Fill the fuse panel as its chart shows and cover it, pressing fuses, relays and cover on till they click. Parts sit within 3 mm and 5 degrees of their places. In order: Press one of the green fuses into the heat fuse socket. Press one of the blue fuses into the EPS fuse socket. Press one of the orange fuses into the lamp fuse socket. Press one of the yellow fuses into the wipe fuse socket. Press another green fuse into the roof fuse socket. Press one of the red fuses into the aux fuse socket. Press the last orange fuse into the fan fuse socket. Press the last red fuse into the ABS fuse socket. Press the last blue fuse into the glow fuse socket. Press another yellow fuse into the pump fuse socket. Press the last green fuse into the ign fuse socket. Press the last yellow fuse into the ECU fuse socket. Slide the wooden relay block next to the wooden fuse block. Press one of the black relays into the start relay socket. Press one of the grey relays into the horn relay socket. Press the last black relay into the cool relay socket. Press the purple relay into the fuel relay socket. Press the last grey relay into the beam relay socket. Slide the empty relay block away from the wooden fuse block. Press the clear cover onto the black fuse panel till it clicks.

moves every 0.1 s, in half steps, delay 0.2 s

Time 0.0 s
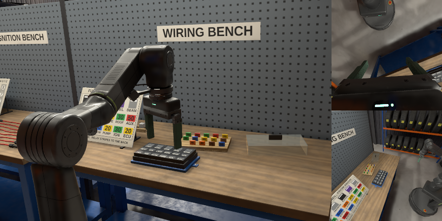C516 R492589480500600500436500577110e441556407

hold
R500496500
R500490500e500490500
R499480498e499478498
R499470498e499468498
R499464498e500462500
R500456500e501460502
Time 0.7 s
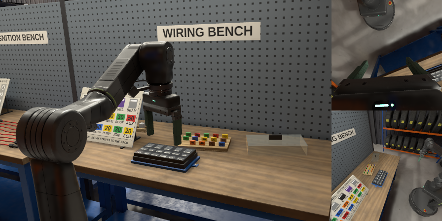C516 R492586480500600500436500577110e441553407

R502446499e502460504
R501448497e501460502
R499458498e500460500
R499464498e499460498
R499462498e499460498
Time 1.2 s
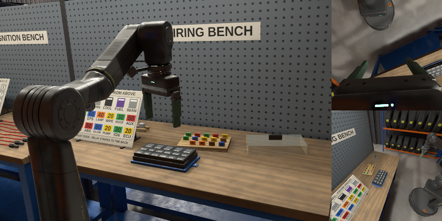C516 R492573480500600500436500577110e442542408

R499458498e500460500
R500460500e500460500
R500460500e500460500
R499460498e500460500
R499460498e500460500
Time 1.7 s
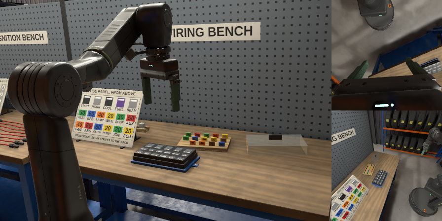C516 R492562480500600500436500577110e442531408

R499462498e500460500
R502460499e500460500
R502458499e500460500
R499458498e500460500
R499460498e500460500
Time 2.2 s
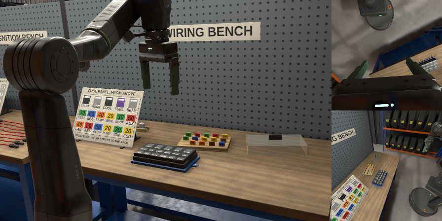C516 R492551480500600500436500577110e442520408

R499462498e499460498
R499462498e500460500
R499458498e500460500
R500460500e500460500
R500462500e500460500
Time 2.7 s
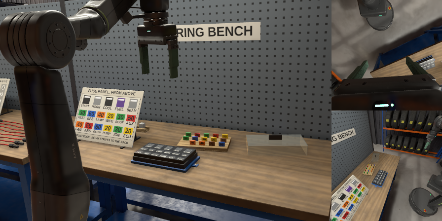C516 R492540480500600500436500577110e442509407

R499464498e499460498
R501472497e498460496
R501482497e499474498
Re500490500
hold
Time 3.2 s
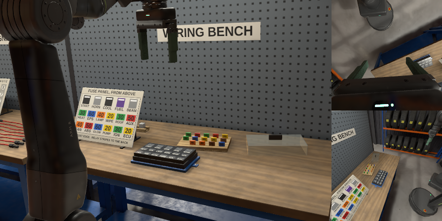C516 R492531480500600500436500577110e441498407

R500498500
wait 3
B503502502
B510506505
B517511509
B524516514
